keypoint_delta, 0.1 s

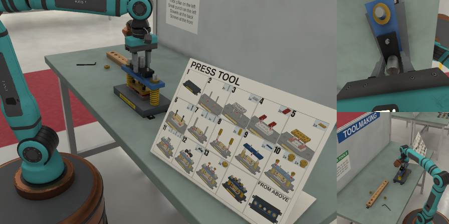R -89 410 1096, 0 100 0, -84 0 -55, 40. Base. Camera 1418, 1 48 88, 100 -3 0

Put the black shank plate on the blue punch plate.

R499505500492500494509500506 B500500500
